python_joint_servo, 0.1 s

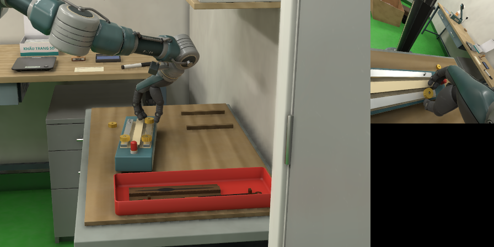R joints 64 38 -83 71 109 -86 -111, 494 -148 85, 0 1 -100, -75 66 1, 34, tips 15 22 124, 24 71 125, 6 71 125, -10 40 66, -22 40 60. Torso joints 792. Base. Camera 415 -1785 623, 10 94 -32, 99 -11 0
arm.servo_j([1.112, 0.666, -1.441, 1.238, 1.904, -1.505, -1.943])
arm.gripper.move(0.034)
arm.move_thumb(0.015, 0.022, 0.124)
arm.move_index(0.024, 0.071, 0.125)
arm.move_middle(0.006, 0.071, 0.125)
arm.move_ring(-0.010, 0.040, 0.066)
arm.move_little(-0.022, 0.040, 0.060)
torso.move(0.792)
base.move(0.000, 0.000, 0.000)

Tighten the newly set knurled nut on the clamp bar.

arm.servo_j([1.168, 0.538, -1.520, 1.146, 1.795, -1.719, -2.305])
arm.gripper.move(0.026)
arm.move_thumb(0.015, 0.026, 0.124)
arm.move_index(0.024, 0.066, 0.125)
arm.move_middle(0.006, 0.067, 0.125)
arm.move_little(-0.021, 0.040, 0.059)
